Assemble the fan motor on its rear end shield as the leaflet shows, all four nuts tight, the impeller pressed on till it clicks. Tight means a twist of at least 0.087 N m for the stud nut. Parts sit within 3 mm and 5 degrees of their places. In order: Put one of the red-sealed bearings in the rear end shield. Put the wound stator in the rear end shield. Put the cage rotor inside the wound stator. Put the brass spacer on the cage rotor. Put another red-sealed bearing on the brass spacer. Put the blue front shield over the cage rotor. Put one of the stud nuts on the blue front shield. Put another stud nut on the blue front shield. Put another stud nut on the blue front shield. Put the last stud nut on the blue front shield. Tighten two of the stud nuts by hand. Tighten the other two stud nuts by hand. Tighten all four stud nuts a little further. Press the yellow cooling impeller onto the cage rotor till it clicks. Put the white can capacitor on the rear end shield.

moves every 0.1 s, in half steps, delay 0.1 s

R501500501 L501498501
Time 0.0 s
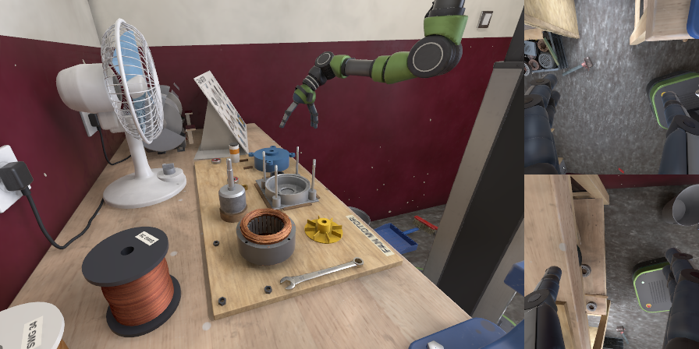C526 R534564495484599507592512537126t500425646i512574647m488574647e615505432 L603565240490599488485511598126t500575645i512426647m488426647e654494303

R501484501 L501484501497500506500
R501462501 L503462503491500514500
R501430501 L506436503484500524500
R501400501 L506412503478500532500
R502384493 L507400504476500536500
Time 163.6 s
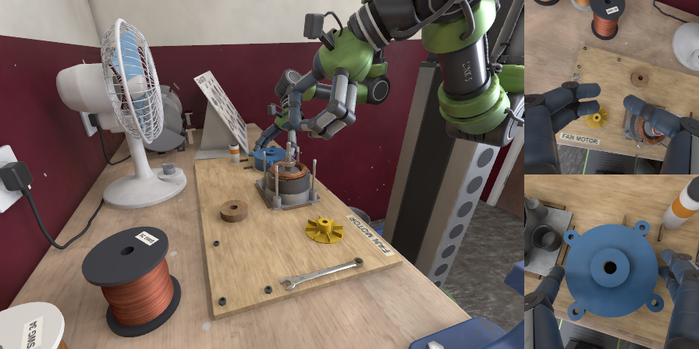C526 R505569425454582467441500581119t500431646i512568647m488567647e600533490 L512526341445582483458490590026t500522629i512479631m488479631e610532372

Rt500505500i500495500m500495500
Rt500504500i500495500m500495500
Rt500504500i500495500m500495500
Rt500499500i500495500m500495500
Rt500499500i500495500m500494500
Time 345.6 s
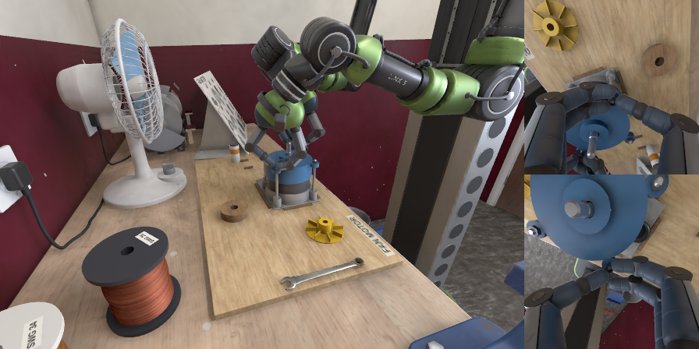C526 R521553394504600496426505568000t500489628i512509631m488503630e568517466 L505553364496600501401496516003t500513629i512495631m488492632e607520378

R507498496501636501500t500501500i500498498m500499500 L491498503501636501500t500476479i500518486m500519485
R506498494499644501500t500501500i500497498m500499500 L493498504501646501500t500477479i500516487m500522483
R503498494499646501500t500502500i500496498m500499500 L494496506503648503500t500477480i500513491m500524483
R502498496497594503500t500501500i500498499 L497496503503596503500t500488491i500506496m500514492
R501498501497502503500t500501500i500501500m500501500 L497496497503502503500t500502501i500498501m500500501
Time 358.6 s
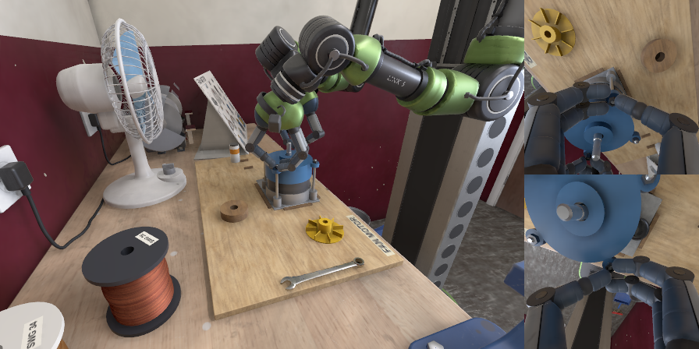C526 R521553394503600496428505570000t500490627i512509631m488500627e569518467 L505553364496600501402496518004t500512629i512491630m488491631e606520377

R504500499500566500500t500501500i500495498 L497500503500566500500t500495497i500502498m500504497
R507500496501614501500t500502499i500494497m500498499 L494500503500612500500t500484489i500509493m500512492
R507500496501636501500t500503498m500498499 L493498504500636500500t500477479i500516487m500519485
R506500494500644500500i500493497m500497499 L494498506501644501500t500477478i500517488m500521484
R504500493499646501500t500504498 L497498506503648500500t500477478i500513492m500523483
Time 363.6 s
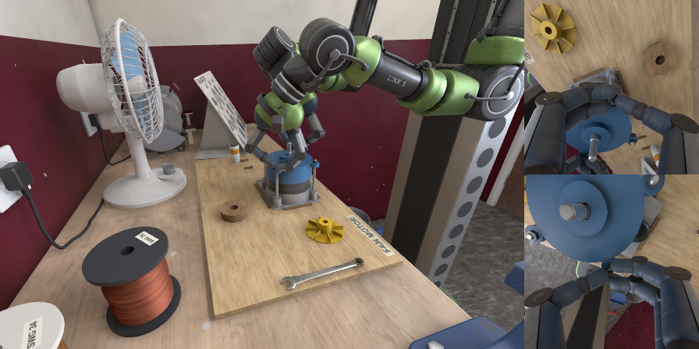C526 R521553394503600496426505567002t500487629i512507632m488504631e568517466 L505553364496600501401496515002t500513629i512496630m488492631e607520378

R506500497501592499500t500503498 L497498503499592501500t500485489i500511493m500512492
R507500496500628500500t500504498i500497498m500497499 L494498503500628500500t500477480i500517487m500519486
R506498494500642500500i500497498m500498499 L493498504501640501500t500478480i500517486m500521484
R506498494499646501500t500502500 L496496504503646500500t500478481i500514489m500522483
R504498493497630503500t500501500i500498499 L497496503503630500500t500483487i500509493m500517488
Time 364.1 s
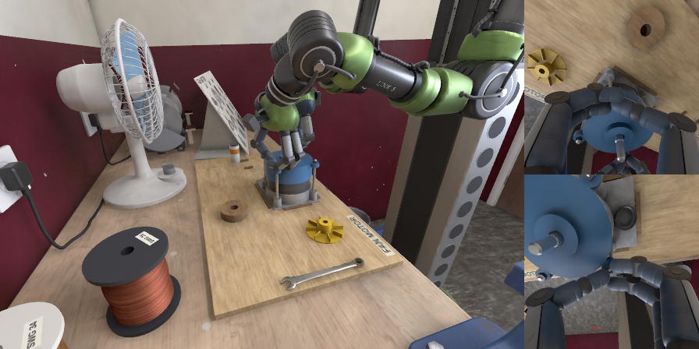C526 R521553394501600497490503599000t500490628i512507631m488502629e576520472 L505554365498600503437496577000t500507625i512505624m488493630e600518374

R503498497497548503500t500501500i500500499 L497494497503548500500t500495498i500502499m500505497
R501498501497456503500t500499500i500501500m500501501 L499496493501456501500t500503501i500498501m500498500
R500500506499390501500t500497500i500502499m500503500 L502496490500388500500t500504501i500497501m500497500
R498500507499362501500t500498500 L504498493499360501500t500501501
R497498506499352499500i500501500m500502500 L507498496499352501500t500497500
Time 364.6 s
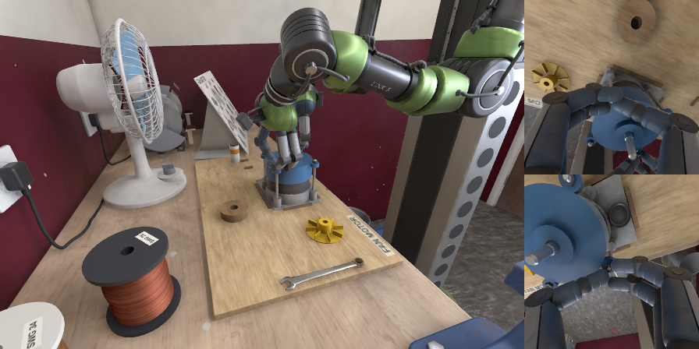C526 R522553394500600496489504599001t500488628i512509631m488503630e578521474 L505553365498600503436496576000t500510626i512502626m488492631e596517373

R496496504499358499500t500499501i500499500m500501501 L508496500500358503500t500504504i500494505m500505500
R497496503497402497500t500502500i500496499m500498500 L506496500500402506500t500496498i500501501m500507496
R499496501499460499500t500502499i500496498 L504498502498460504500
R503498500501536499500t500503499m500497499 L500500503499534501500t500493496i500506498m500509495
R504498499501594499500t500503499i500496498m500497499 L497498503500592500500i500505498m500509495
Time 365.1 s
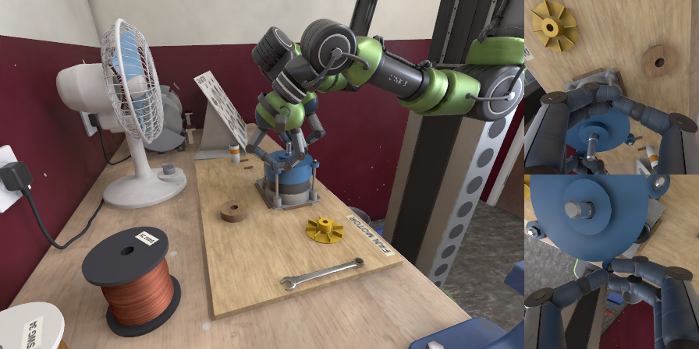C526 R521553394503600496426505567000t500489628i512509631m488503630e568517466 L505553364495600500401495516000t500510627i512501628m488491631e608520378

R507498496500628500500t500502500m500498500 L496498504500628500500t500493496
R507498496499642501500m500499500 L494498506501642501500i500505498m500510495
R506498494499646501500t500502500i500496498m500499500 L496500507503646500500t500492495i500505497m500511494
R503498494497630503500 L497498508503630500500t500494497i500504498m500508496
R501498499497548503500t500500501i500498498m500502500 L500498506503548500500t500498499i500501499m500503499
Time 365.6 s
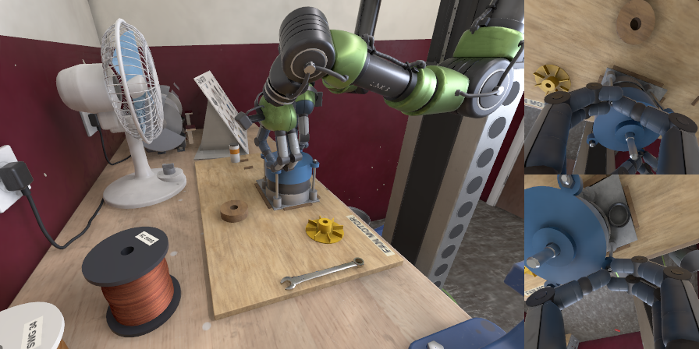C526 R521553393500600497512503599000t500490628i512508631m488501629e578521474 L504553365498600504455496589000t500510627i512503628m488492631e596517373

R501500504497456503500t500496501i500503499m500509501 L503500500500454500500t500501500i500499500m500499500
R501500507499388501500t500494502i500506499m500513501 L506500497499386501500t500503500i500497500m500498500
R498498507500360500500t500494501i500507499m500512501 L507500499499358501500t500504500i500496500m500496500
R496498507499352499500t500495501 L508498500500350503500t500505500i500495500m500495500
R494496506497358497500t500498500 L507496499498358504500t500508501i500486501m500495499
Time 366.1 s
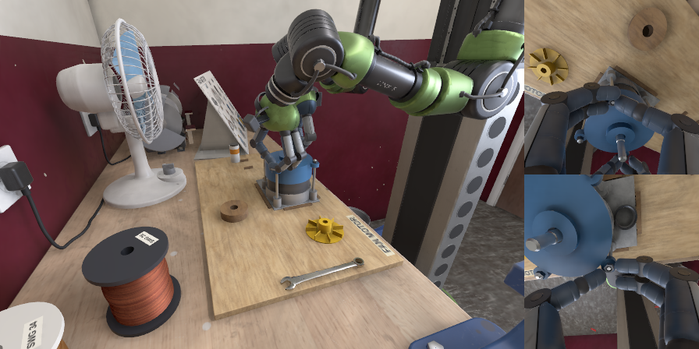C526 R522553394501600497468504595011t500485629i512513630m488513630e576520473 L505554364498600502421497561001t500513627i512500628m488489631e599518374

R497496503497400497500 L503496500498400507500t500507502i500487502
R499496501499446499500t500501500 L500494500498446507500t500503502i500489502
Lt500498502
hold
hold
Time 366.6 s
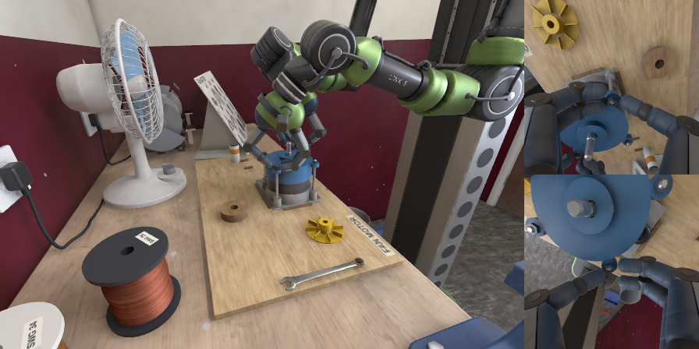C526 R521553394504600497422505563014t500484629i512515630m488515631e567517465 L505553364495600500401495510015t500518629i512486630m488485630e608520378

hold
R504498499501544499500t500502499i500499500m500498499 L500500500t500497498i500502499m500502499
R506498497501580499500t500509495i500493497m500493497 L500500500500498500500t500491494i500507497m500507497
R507498499500574500500t500502499i500499499m500499499 Lt500498499i500501500m500501500
R506496500499542501500t500510494i500492496m500492496 Lt500490494i500507496m500508496
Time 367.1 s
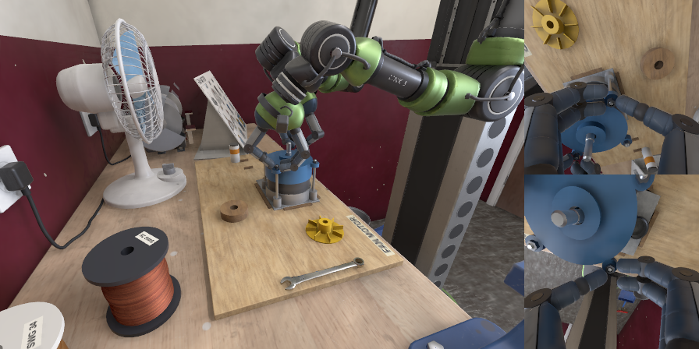C526 R521553394504600497443505582006t500489627i512512629m488511629e569518467 L505553364495600500401495509006t500512626i512489629m488488629e608520378

Rt500499503i500499502m500500502 Lt500501504i500500502m500501502
Rt500506497i500495498m500495498 Lt500494497i500506498m500506498
Rt500496504i500501503m500502503 Lt500488491i500510495m500511494
R501502501t500506497i500495498m500494498 Lt500484487i500514492m500515491
R501500501500502500500t500514489i500488493m500487493 L501498501500504500500t500479481i500515490m500520487
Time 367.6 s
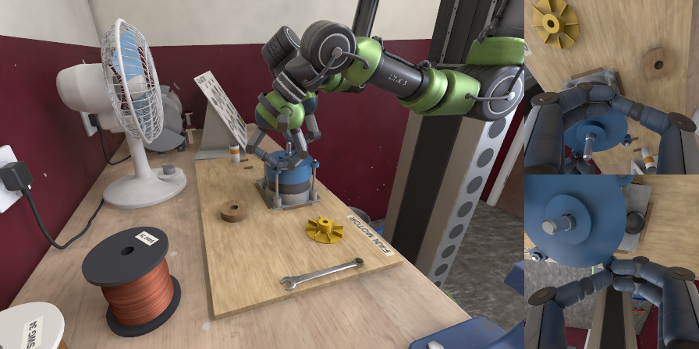C526 R521553394503600496452505588000t500493626i512508629m488509629e572519469 L505553364495600500401495509000t500508626i512497626m488490629e608520378

R501502501500508500500t500522480i500481487m500480486 L501498501500514500500i500511493m500521486
R503500500500538500500t500518484i500483489m500483488 L501498501500554500500t500478481i500510494m500523486
R504500499500568500500t500515489i500485492m500485492 L499498501500596500500i500510494
R506498497500590500500 L497498503500628500500t500478480m500523485
R504498496499600501500t500515489m500486492 L496500504501642501500t500477480i500509493m500524485
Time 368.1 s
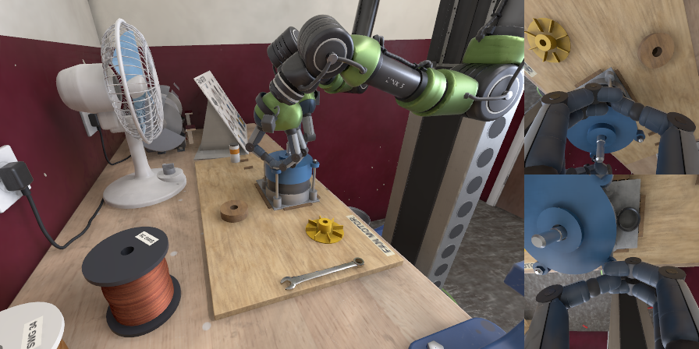C526 R521553394502600496476504597000t500501621i512500625m488500625e575520472 L505553364496600502410496543000t500508626i512503625m488490630e605520377

R503498494499602501500t500516487i500486491m500485491 L497500506501648501500i500509493
R503498494499588501500 L497498506503632500500t500482486i500507495m500519489
R503498497499518501500t500510492i500491494m500491494 L501500501503550500500t500493496i500503498m500507497
R503498503499440501500t500497502i500502501m500502501 L503500497503456500500t500501500i500499500m500500499
R501500507500382500500t500488506i500509504m500510504 L507500496501388501500t500502500m500499500
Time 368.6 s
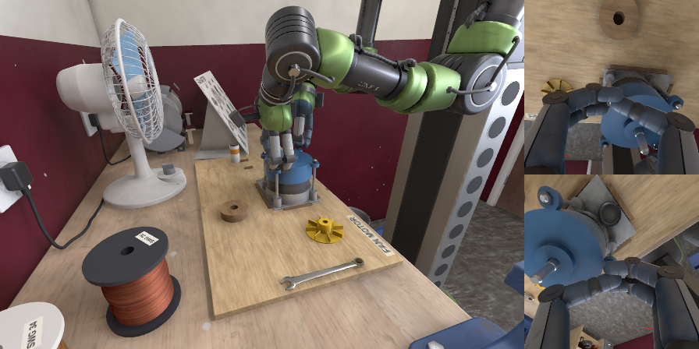C526 R522553393500600496525504597000t500502623i512500626m488500627e581521476 L504553365499600504466496594000t500508627i512503625m488490630e591515371

R498500507500360500500t500487507i500510504m500510504 L509500495500360500500
R497500506499352499500t500489506 L510500499499352501500t500499500i500499500
R497500506497358497500t500499504i500500503m500498501 L508498500500360503500t500503502i500494505m500503501
R497502503497400497500t500507497i500493498m500491496 L504498502500404506500m500504501
R500502503499458496500t500509495i500491496m500490495 L501498501500460506500t500503502
